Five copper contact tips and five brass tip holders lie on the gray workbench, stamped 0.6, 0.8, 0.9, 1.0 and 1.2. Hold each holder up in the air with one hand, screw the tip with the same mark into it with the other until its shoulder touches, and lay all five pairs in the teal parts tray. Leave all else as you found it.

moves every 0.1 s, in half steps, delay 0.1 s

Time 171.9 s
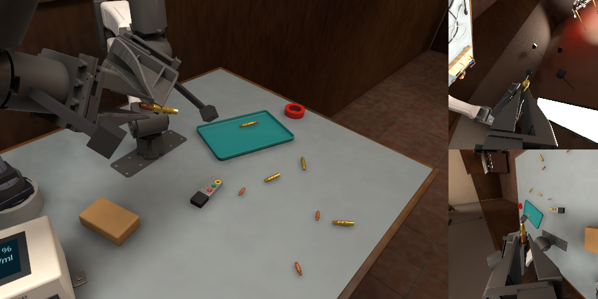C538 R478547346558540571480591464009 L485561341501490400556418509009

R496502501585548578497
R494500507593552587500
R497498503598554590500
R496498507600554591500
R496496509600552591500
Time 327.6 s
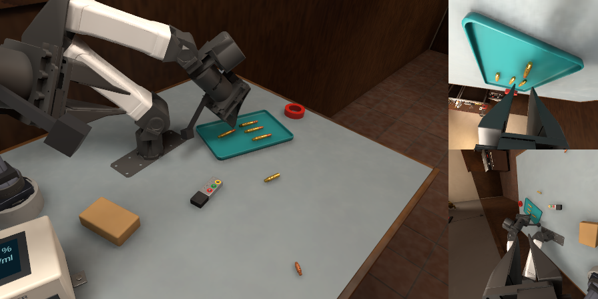C538 R472543340557540571485591460020 L511621431547576544436495576030

L564428438503556528500
L579438421504568532500
L585446407506574533500
L583456396506576533500
L578464386508576533500
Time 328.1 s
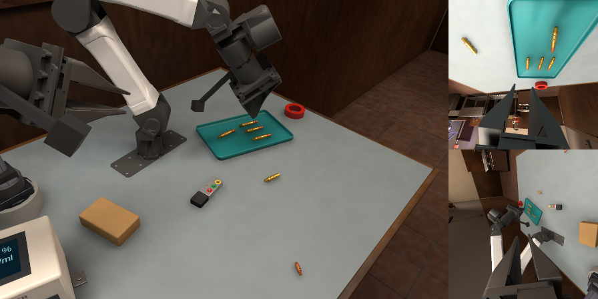C538 R472543340557540571485591460020 L525605418547584526474485595030

L573474379508576533500
L567486371508576531500
L557498362506576531500
L547510355507576529500
L533520352507576529500
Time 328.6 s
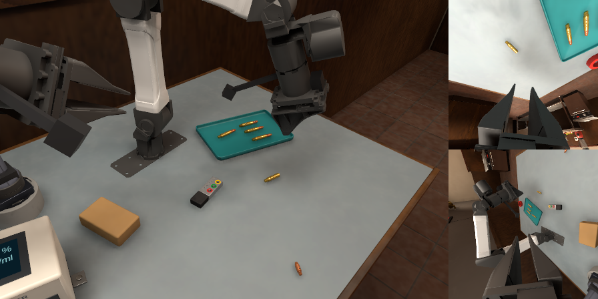C538 R472543340557540571485591460020 L540600392535593507534480592030

L521530348507576527500
L507540347507576527500
L494548350507572527500
L481554354508570525500
L470560362506566522500
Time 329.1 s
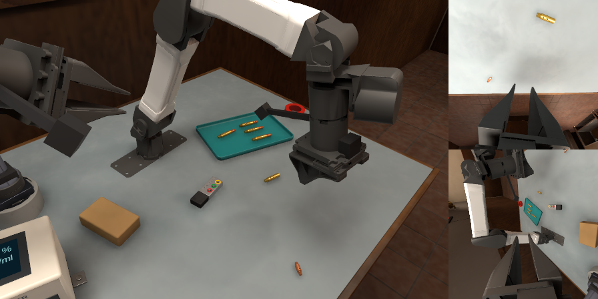C538 R472543340557540571485591460020 L545605361517598497580488558030

L465564381505558520500
L470566401504546516500
L484568428501530511500
L499568450500516506500
L504558470
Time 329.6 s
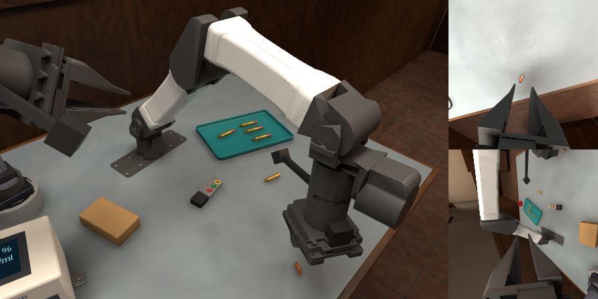C538 R472543340557540571485591460020 L540618337503600497597498522030

L507544483499504502500
L507530489
L504524493
L502518499
hold
